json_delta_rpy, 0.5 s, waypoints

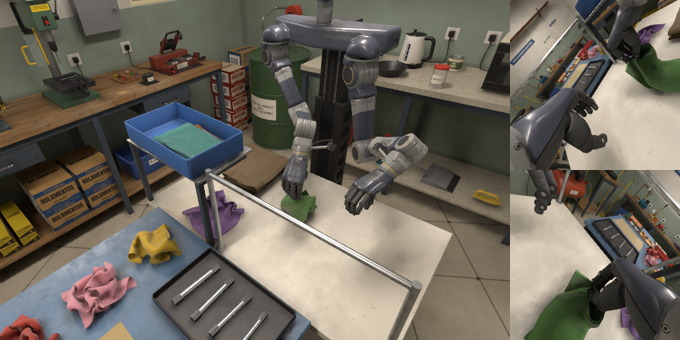R 463 242 134, 1 1 -100, 91 40 2, 1, tips 16 39 124, 21 54 126, 4 56 125, -12 45 120, -28 50 110. L 415 444 171, 23 0 -97, -87 45 -20, 50, tips 15 -14 124, 21 -79 125, 4 -80 125, -12 -80 122, -28 -82 110. Base. Camera 1129 740 845, -55 -59 -58, -71 70 -5

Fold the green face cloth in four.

{"right": {"position": {"x": 41.0, "y": 17.7, "z": -65.6}, "rotation": {"roll": -0.5, "pitch": 0.7, "yaw": 0.0}, "grip": 0.00, "thumb": {"thumb_x": 4.6, "thumb_y": 38.4, "thumb_z": -21.3}, "index": {"index_x": -1.6, "index_y": -25.0, "index_z": -12.1}, "middle": {"middle_x": 0.1, "middle_y": -10.4, "middle_z": -5.8}, "ring": {"ring_x": 0.1, "ring_y": -0.5, "ring_z": -0.3}}, "left": {"position": {"x": 0.0, "y": 0.2, "z": -0.3}, "thumb": {"thumb_x": 0.1, "thumb_y": 0.0, "thumb_z": 0.0}, "index": {"index_x": 0.0, "index_y": -0.2, "index_z": 0.0}, "middle": {"middle_x": 0.0, "middle_y": -0.1, "middle_z": 0.0}, "ring": {"ring_x": 0.1, "ring_y": 0.5, "ring_z": -0.1}, "little": {"little_x": 0.1, "little_y": 0.0, "little_z": 0.0}}, "base": {"forward": 0.1, "left": 0.2, "turn_left": 0.0}}
